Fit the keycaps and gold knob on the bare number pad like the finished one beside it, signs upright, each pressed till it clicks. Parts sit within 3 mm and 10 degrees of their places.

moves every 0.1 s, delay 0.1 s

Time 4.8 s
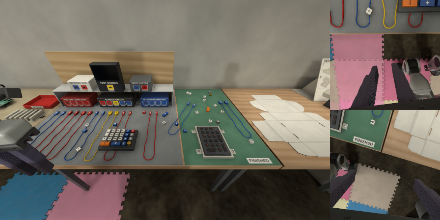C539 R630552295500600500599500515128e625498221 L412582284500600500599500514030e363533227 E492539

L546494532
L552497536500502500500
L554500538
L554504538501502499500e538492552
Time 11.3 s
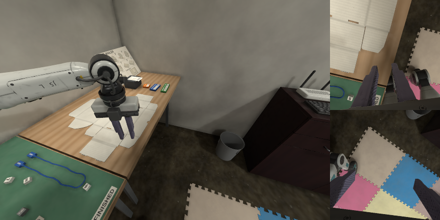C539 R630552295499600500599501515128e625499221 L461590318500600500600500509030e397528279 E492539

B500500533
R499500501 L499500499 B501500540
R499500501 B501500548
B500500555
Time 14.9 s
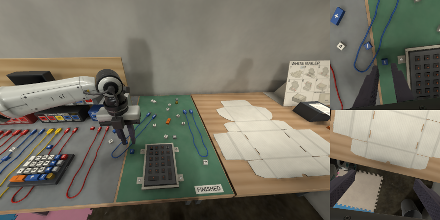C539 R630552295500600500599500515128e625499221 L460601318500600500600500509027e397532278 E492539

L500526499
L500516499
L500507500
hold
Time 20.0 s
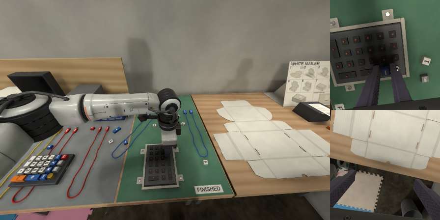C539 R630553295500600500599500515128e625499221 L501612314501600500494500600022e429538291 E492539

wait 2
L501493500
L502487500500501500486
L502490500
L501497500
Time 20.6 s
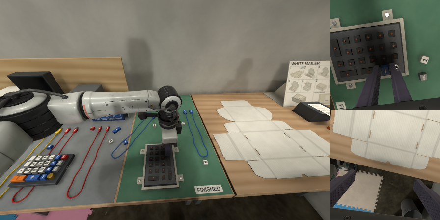C539 R630553295500600500599500515128e625499221 L501609314501600500494500600022e430537291 E492539

hold
hold
hold
L500501500
L500504500
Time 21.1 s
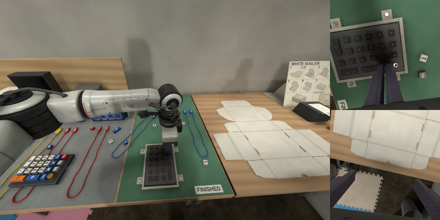C539 R630553295500600500599500515128e625499221 L501608314501600500495500600005e430536291 E492539

L500507500
L500508500
L500511500
L500514500
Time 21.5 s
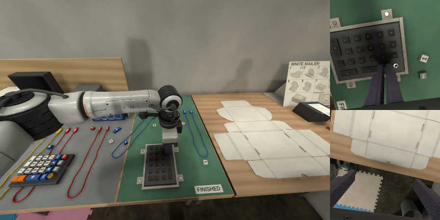C539 R630553295500600500599500515128e625499221 L502609314501600500495500600005e430537291 E492539

L500516500
L500516500
hold
hold
L500505500
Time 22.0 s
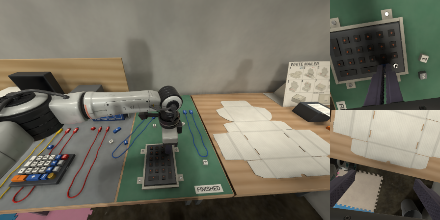C539 R630553295500600500599500515128e625499222 L502610315501600500495500600005e430537292 E492539

L500495500499499500523
L498489501500498500500
L494486502501497499500
L485487505500495499500
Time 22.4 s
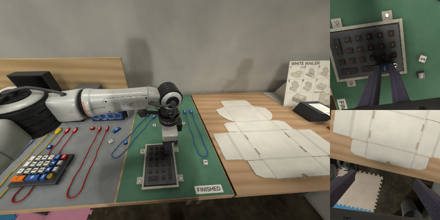C539 R630553295499600500599501515128e625499221 L501607314500600500493500600018e430535291 E492539

L474488510500492498500
L461488515500489497500
L451490518500486497500
L444492521501483497500
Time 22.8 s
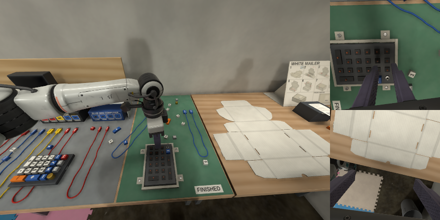C539 R630553295499600500599501515128e625499221 L487601319504600501479500598028e419533289 E492539

L441494523501480496500
L438496524502477496500
L438499523503474496500
L438500523504471495500
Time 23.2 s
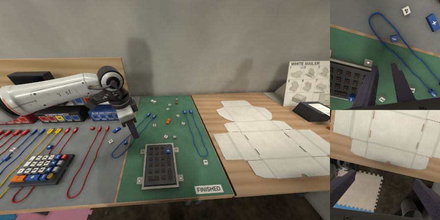C539 R630553295499600500599501515128e625499221 L461599329509599505449500586028e399534280 E492539

L438501523504470495500
L438503524504471496500
L439505524504473497500
L439506523505476498500e483500481
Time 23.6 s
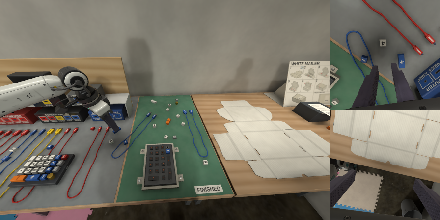C539 R630553295499600500599501515128e625499221 L434600339512598516417501556028e384536268 E492539

L439508523505479499500e487500485
L443510522504482499500e491505489
L448513519503484499500
L459516515503487500500
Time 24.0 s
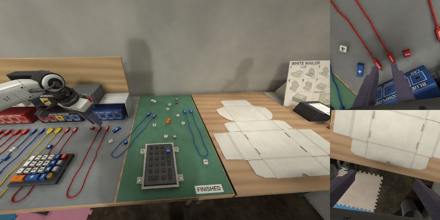C539 R630552295499600500599500515128e625498221 L408603349508597525404501528028e378537262 E492539

L470516512503490501500
L483514507502494501500
L493511503501497500500
L498507501
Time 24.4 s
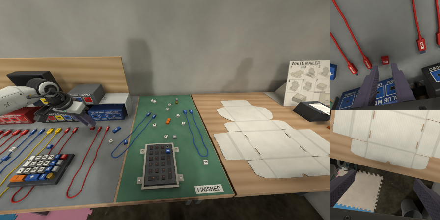C539 R630552295500600500599500515128e625498221 L397609353505596528401501516028e378540261 E492539

hold
L500500500
hold
L500501500
L501509499500499500500
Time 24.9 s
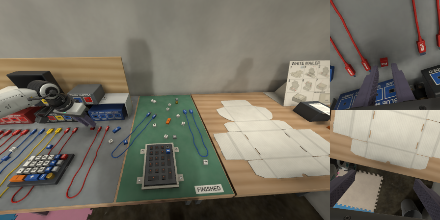C539 R630552295500600500599500515128e625498221 L397611353505596529401501515028e378541261 E492539

L501516498
L500515499
L500508500
L500503500
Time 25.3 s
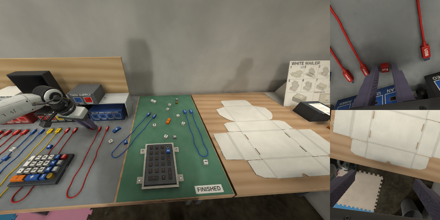C539 R630552295500600500599500515128e625498221 L397616353505596529401501514028e378543260 E492539

hold
L500501500500500500472
hold
hold
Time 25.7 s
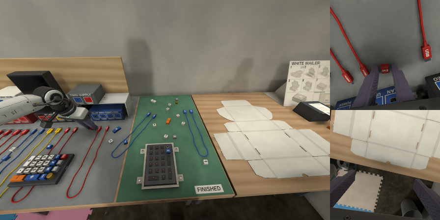C539 R630552295500600500599500515128e625498221 L397616353505596529401501514028e378543260 E492539

hold
hold
hold
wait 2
L500494499
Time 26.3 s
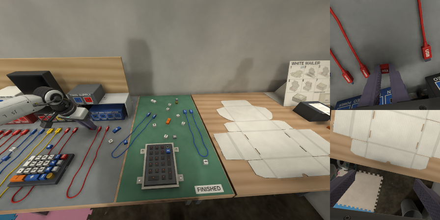C539 R630552295500600500599500515128e625498221 L397616353505596529401501514017e378543261 E492539

L501488499
L506481498
L514477495
L528477489500499501500
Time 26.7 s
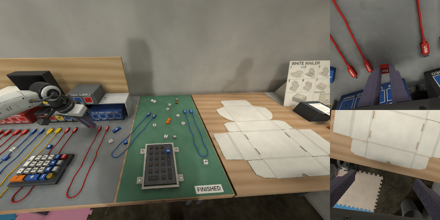C539 R630552295500600500599500515128e625498221 L399610352505596529401500514017e377541260 E492539

L541479484500498500500
L552483480500497500500
L558486478499497500500
L562490477499497500500e512491515
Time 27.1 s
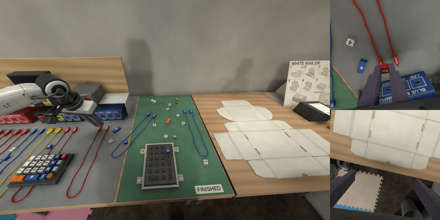C539 R630552295500600500599500515128e625498221 L415602346503595530401500511017e377537260 E492539

L562493477499496499500e515492518
L562497476500495499500e518494520
L562499475500494499500e524495524
L562501476499495500500
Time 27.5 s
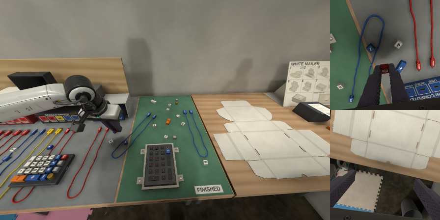C539 R630553295500600500599500515128e625498221 L445600334501595530400500504017e383535267 E492539

L561502477499495500500
L557505478500496499500
L550507480500497499500
L541509484500497499500
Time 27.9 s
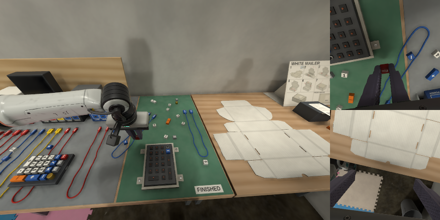C539 R630553295500600500599500515128e625499221 L468601326499596529400499498017e398534279 E492539

L531511488
L519510493500498500500
L509509497
L503505499
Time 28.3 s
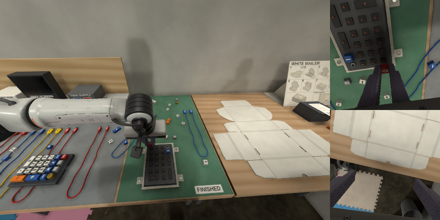C539 R630553295500600500599500515128e625499221 L482605320498596529400500494017e410536285 E492539

hold
hold
L499504500
L499508500
L500509500
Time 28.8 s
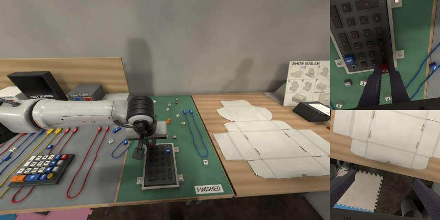C539 R630553295500600500599500515128e625499221 L482607320498596529400500494017e410537286 E492539

L500508500
L500506500
L500504501500500499510
L500502501500500499505
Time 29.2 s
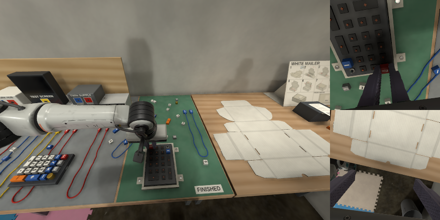C539 R630553295500600500599500515128e625499221 L482610320498596529400500494017e410539286 E492539

L500501500500500500500
hold
hold
hold
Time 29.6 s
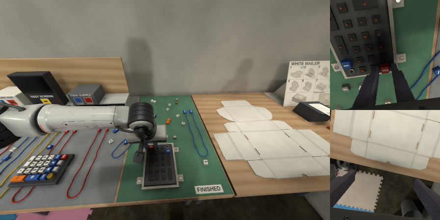C539 R630553295500600500599500515128e625499221 L482611320498596529400500494027e410539286 E492539

hold
hold
Re500501500 L500490500e500491500
L500483500499500500500
L500489499494500500500
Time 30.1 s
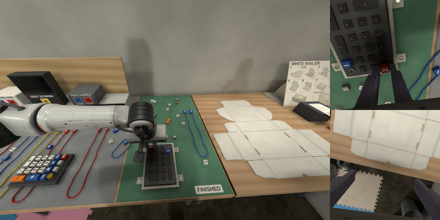C539 R630553295500600500599500515128e625499221 L482609320498596529400500494022e410538286 E492539

L500498499489500499500
L500503499487500499500
L500503499487500499500
L500503499487500499500
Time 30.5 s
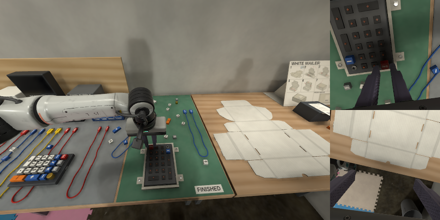C539 R630552295500600500599500515128e625499221 L482607320499599516400500494022e411537286 E492539

L500503499488500500500
L500502499493500500500
hold
L500500500
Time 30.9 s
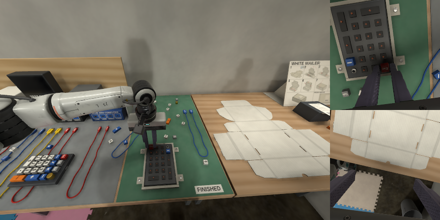C539 R630553295500600500599500515128e625499221 L482608319500600500400500494022e414539287 E492539

L500500501500500500486
hold
L500500500
hold
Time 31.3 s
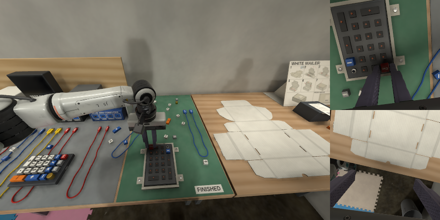C539 R630553295500600500599500515128e625499221 L482608319500600500400500494012e415539287 E492539

L500501500
L500504500
L500507500
L500508500
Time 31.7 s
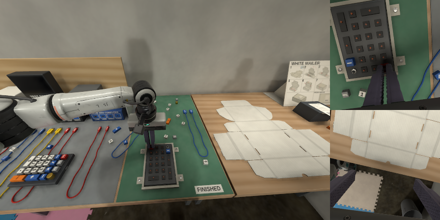C539 R630552295500600500599500515128e625499221 L482608319500600500400500494006e414539287 E492539

L500511500
L499514500500500500500
L499516500
L500516500
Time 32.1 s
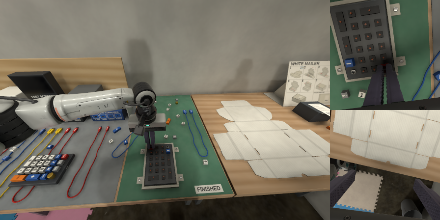C539 R630553295500600500599500515128e625499222 L483609320500600500400500494006e414540288 E492539

hold
hold
L500505500
L499495500499500500518
L497490500500501500500
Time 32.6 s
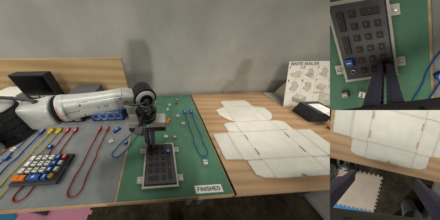C539 R630553295500600500599500515128e625499222 L483609320500600501400500494006e415540288 E492539

L494487500501503500500
L485488500500505500500
L474490501500507500500
L462490502500511500500
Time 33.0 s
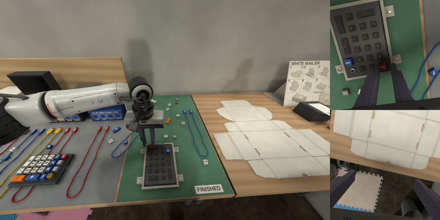C539 R630552295499600500599501515128e625499221 L479604319500600500400500498024e412537286 E492539

L452491502500514500500
L443492502500516500500
L437494502499518500500
L435496502499522500500
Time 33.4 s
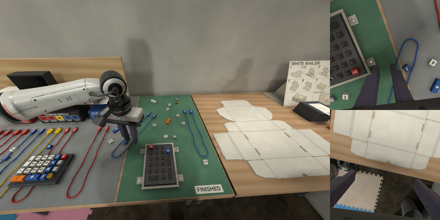C539 R630552295499600500599501515128e625499221 L459600320500600501402500518024e396536278 E492539

L434498502500525500500
L434500502500527501500
L434500502500530501500
L434501502500531501500e478499471
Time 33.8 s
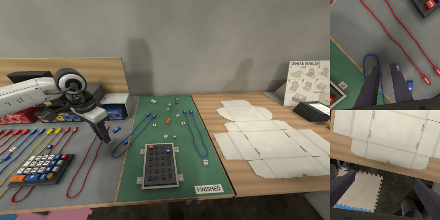C539 R630552295499600500599501515128e625499221 L434599321501600500412501547024e380536264 E492539

L434502502500531501500e482499474
L434504503500529501500e486499477
L434506503500527500500
L434507503500524500500
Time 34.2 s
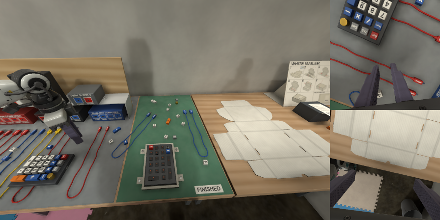C539 R630553295499600500599501515128e625499221 L405600322501600500441500581024e372536253 E492539

L436509502500521501500
L442511502501518501500
L449512502501515501500
L460515501500512501500
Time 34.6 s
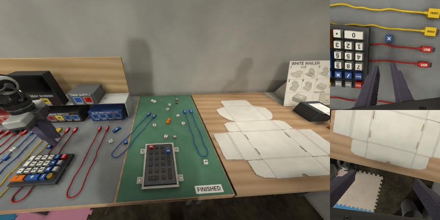C539 R630552295499600500599501515128e625499221 L374604322501600500474500597024e370538248 E492539

L472515502500509501500
L484514501500507501500
L493510501
L498505500
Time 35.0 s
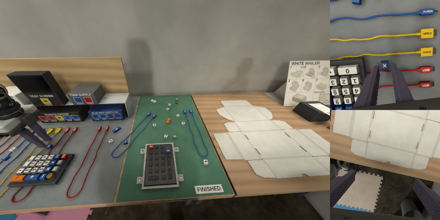C539 R630552295500600500599500515128e625499221 L360610323501600500488500599024e370540249 E492539

L499502500500501501500
hold
L501500500500500500500
L501501500
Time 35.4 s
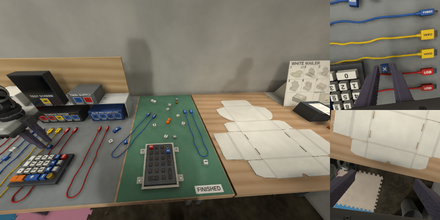C539 R630552295500600500599500515128e625499221 L360611323500600500490500600024e370540249 E492539

L500508500
L500516499500501500500
L501515499
L501508500
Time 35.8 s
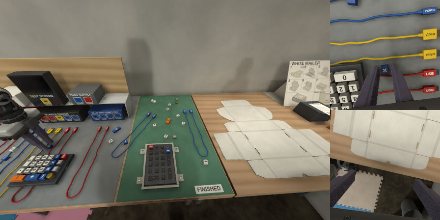C539 R630552295500600500599500515128e625499221 L360615323500600500490500600024e370542249 E492539

L500503500
hold
hold
L500500500501501500475
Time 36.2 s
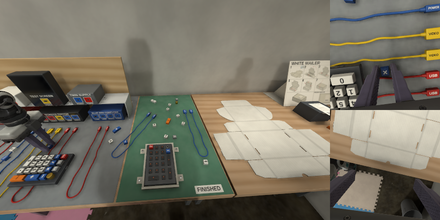C539 R630552295500600500599500515128e625499221 L360617323500600500491500600024e370543249 E492539

hold
L500500500500500500500
hold
hold
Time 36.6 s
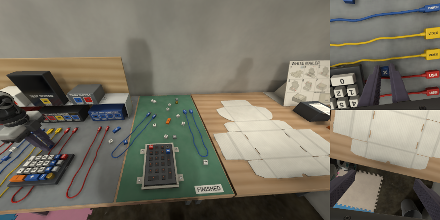C539 R630552295500600500599500515128e625499221 L360617323500600500491500600018e370543248 E492539

hold
L500495500
L501489500
L507482500
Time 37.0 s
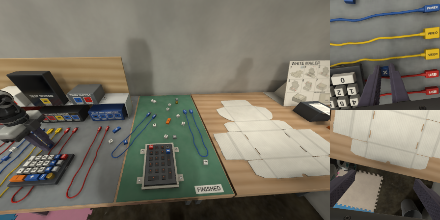C539 R630552295500600500599500515128e625499221 L360616322500600500491500600017e370542248 E492539

L516479499
L531479498
L545481497
L556484496e500493501
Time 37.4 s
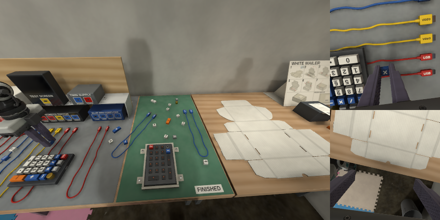C539 R630552295500600500599500515128e625499221 L370607322500600501491499600017e369540247 E492539

L562487495e502493506
L565490495e506496511
L566492496499501499500e509498517
L566494496e512496521
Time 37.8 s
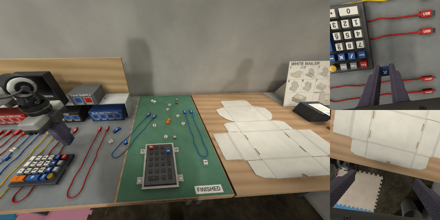C539 R630553295500600500599500515128e625499221 L393602321499600501491499600017e370538249 E492539

L566495496
L566496496
L566497496500501499500
L566499495
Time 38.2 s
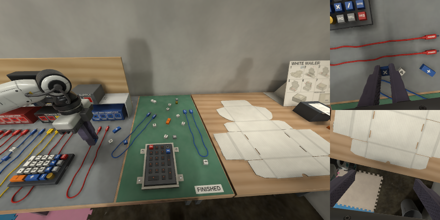C539 R630552295500600500599500515128e625499221 L422599319499600500492500600017e377536260 E492539

L567500495
L567501495
L566502496e539496531
L565503496e544497530
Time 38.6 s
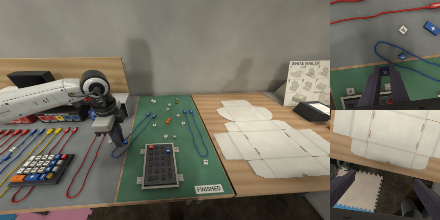C539 R630552295500600500599500515128e625498221 L455600316499600500493500600017e390536274 E492539

L565504496
L560506496501501499500
L553507496
L543508498
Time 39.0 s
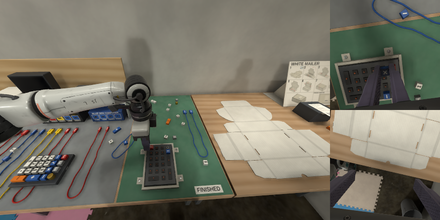C539 R630553295500600500599500515128e625499221 L482603315499600500494500600017e410536286 E492539

L533509498
L520509499
L510508499
L503505500
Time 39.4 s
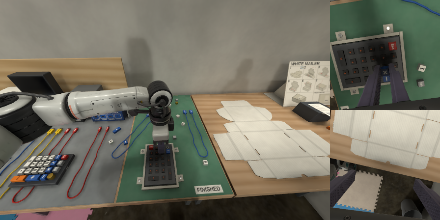C539 R630553295500600500599500515128e625499221 L494606314500600500494500600017e423538290 E492539

hold
hold
L500503500
L499507500
L499509500
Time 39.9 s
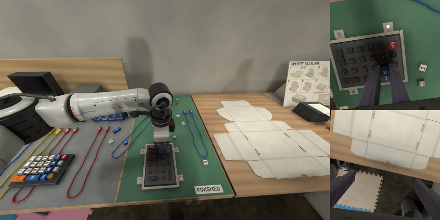C539 R630553295500600500599500515128e625499221 L495607314500600500494500600017e424539290 E492539

L500508500
L500506500
L500504500500500500510
L500502500500500500504
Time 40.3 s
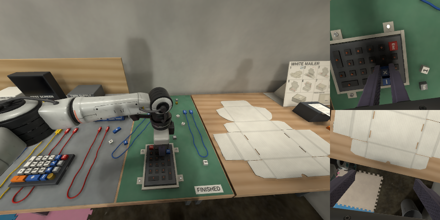C539 R630553295500600500599500515128e625499221 L495611314500600500494500600017e423541290 E492539

hold
hold
hold
hold
